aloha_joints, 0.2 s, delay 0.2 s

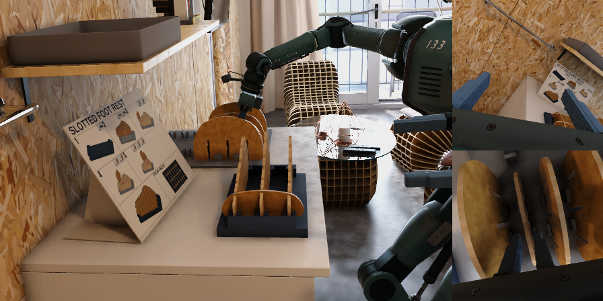R joints 105 67 -116 95 -99 62 42, 525 -410 100, 33 -7 -94, -19 -98 1, 18. L joints -9 32 69 119 -86 74 -12, 354 508 298, 97 -23 -7, -19 -92 35, 110. Torso joints 311. Base. Camera 646 1229 546, -4 -95 -30, -100 6 -5
[-0.162, 0.566, 1.205, 2.083, -1.502, 1.289, -0.202, 1.00, 1.826, 1.168, -2.026, 1.658, -1.727, 1.083, 0.733, 0.17, 0.311, 0.000, 0.000, 0.000]

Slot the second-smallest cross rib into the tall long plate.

[-0.162, 0.566, 1.205, 2.083, -1.502, 1.289, -0.202, 1.00, 1.779, 1.145, -2.032, 1.621, -1.736, 1.034, 0.733, 0.17, 0.311, 0.000, 0.000, 0.000]
